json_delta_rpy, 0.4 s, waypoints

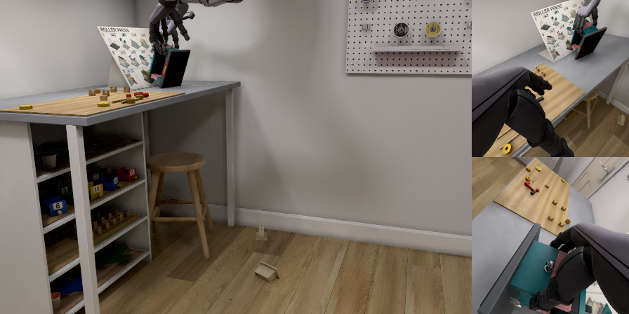R 479 -197 961, 1 -8 -100, 8 99 -8, 66, tips 16 0 125, 24 86 125, 5 74 125, -13 76 121, -38 96 107. L 158 200 1014, -12 -40 -91, -98 21 3, 96, tips 15 12 123, 26 -105 124, 5 -106 125, -16 -106 122, -40 -102 103. Base. Camera -797 1508 998, 47 -85 -24, -88 -48 -1

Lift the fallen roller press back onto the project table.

{"right": {"position": {"x": 21.4, "y": -0.6, "z": 8.0}, "rotation": {"roll": 0.9, "pitch": -0.6, "yaw": 0.0}, "grip": 0.53, "thumb": {"thumb_x": 1.2, "thumb_y": 43.0, "thumb_z": -3.3}, "index": {"index_x": -2.2, "index_y": -23.2, "index_z": -3.1}, "middle": {"middle_x": 0.0, "middle_y": -11.5, "middle_z": -3.8}, "ring": {"ring_x": -0.1, "ring_y": -4.9, "ring_z": -0.6}, "little": {"little_x": -0.1, "little_y": -1.5, "little_z": 0.8}}, "left": {"position": {"x": 1.1, "y": -0.8, "z": 0.5}, "rotation": {"roll": 0.0, "pitch": -0.1, "yaw": 0.0}}, "base": {"forward": -16.7, "left": 0.0, "turn_left": 0.0}}
